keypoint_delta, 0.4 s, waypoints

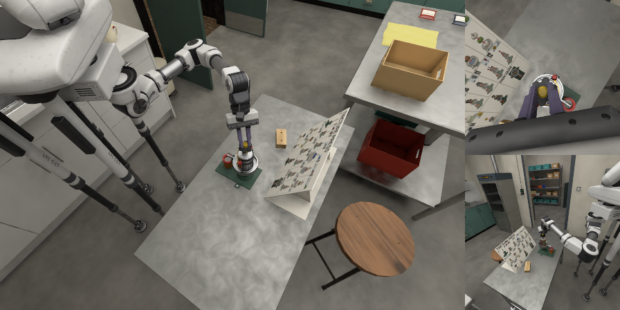R 16 675 490, 11 87 -49, -98 -1 -22, 19. Base. Camera 928, -4 84 54, 100 5 0

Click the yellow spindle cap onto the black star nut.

R500500500510500502490500498 B500500500
